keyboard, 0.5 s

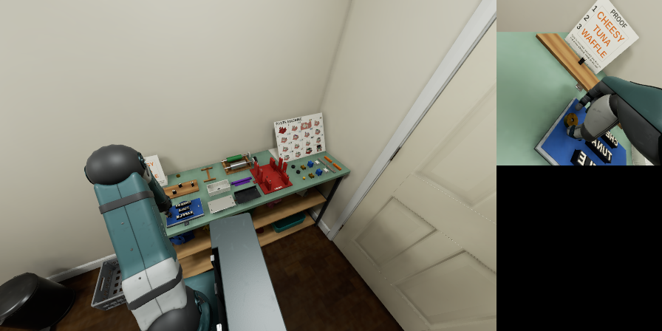R -424 761 494, 0 100 0, -49 0 87, 21, tips 9 20 124, 15 68 126, 7 43 74. Base. Head -105 41. Camera 797, 0 66 75, 100 0 0

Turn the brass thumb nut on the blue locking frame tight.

> d11 s20 x7 thumb 2 1 0 B 0 0 0.1
